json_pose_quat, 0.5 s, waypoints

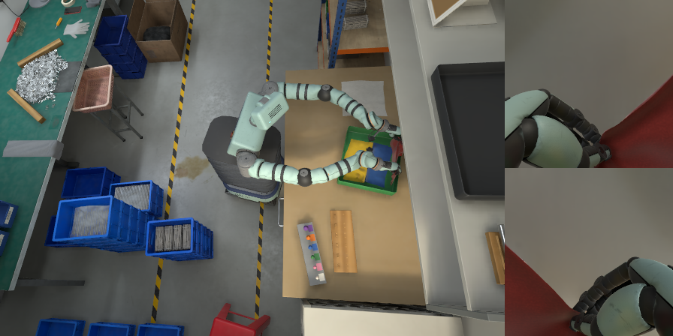R 859 -86 151, 50 0 -86, 86 0 50, 0, tips 13 33 104, 18 43 103, 4 41 106. L 858 100 152, 50 0 -86, -86 0 -50, 0, tips 17 -33 103, 18 -44 104, 3 -38 105. Base. Camera 503 -727 1592, -22 32 -92, 95 28 -13
{"right": {"position": [0.859, -0.086, 0.151], "rotation": [0.184, 0.683, 0.682, 0.185], "gripper": 0.000, "thumb": [0.013, 0.033, 0.104], "index": [0.018, 0.043, 0.103], "middle": [0.004, 0.041, 0.106]}, "left": {"position": [0.858, 0.100, 0.152], "rotation": [0.187, -0.682, 0.683, -0.183], "gripper": 0.000, "thumb": [0.017, -0.033, 0.103], "index": [0.018, -0.044, 0.104], "middle": [0.003, -0.038, 0.105]}, "base": [0.000, 0.000, 0.000]}

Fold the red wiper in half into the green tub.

{"right": {"position": [0.862, -0.086, 0.151], "rotation": [0.188, 0.681, 0.681, 0.190], "thumb": [0.017, 0.064, 0.086], "index": [0.016, 0.029, 0.095], "middle": [0.004, 0.028, 0.098]}, "left": {"position": [0.862, 0.100, 0.152], "rotation": [0.190, -0.682, 0.681, -0.190], "thumb": [0.017, -0.061, 0.088], "index": [0.016, -0.025, 0.094], "middle": [0.005, -0.026, 0.098]}}
